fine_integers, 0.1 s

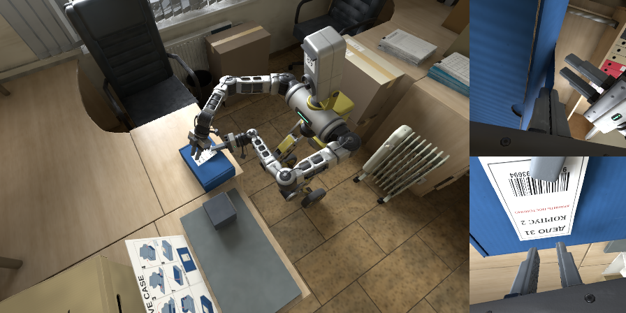R 625 -139 870, 46 11 -88, -24 97 0, 24. L 528 -142 849, 96 -25 -15, 16 3 99, 0. Base. Camera 717 485 1806, -23 -47 -85, -87 49 -4
62504,-13948,87027,-3144,26304,820,2399,52763,-14151,84908,13953,11510,9054,23,0,0,0

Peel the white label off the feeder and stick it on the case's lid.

62780,-13897,85026,-3143,26285,817,2399,52764,-14147,84591,13968,11528,9039,33,-17,-2,-4
